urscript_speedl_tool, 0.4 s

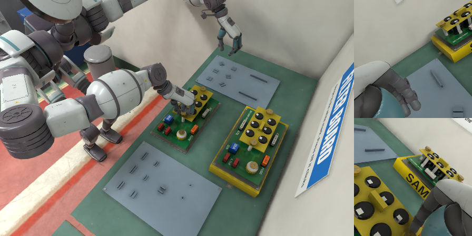R 42 824 627, 3 100 -1, 98 -3 -20, 10, tips 22 37 154, 24 78 155, 9 56 87. L 267 746 974, 1 100 -1, -84 1 54, 29, tips 22 -33 153, 34 -82 155, 9 -83 154. Base. Camera 1721, 1 81 58, 100 -2 0

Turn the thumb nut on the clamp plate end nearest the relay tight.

speedl(in_tool([0.000, 0.000, 0.000, 0.00, 0.00, 0.00]), a=5) # right
rq_move(223) # right
set_thumb([-0.026, -0.027, 0.006]) # right
set_index([0.017, 0.026, 0.006]) # right
set_middle([0.000, 0.000, 0.000]) # right
speedl(in_tool([0.000, 0.000, 0.000, 0.00, 0.00, 0.00]), a=5) # left
rq_move(192) # left
set_thumb([0.000, 0.000, 0.000]) # left
set_index([0.000, 0.000, 0.000]) # left
set_middle([0.000, 0.000, 0.000]) # left
set_base([0.000, 0.000, 0.000])
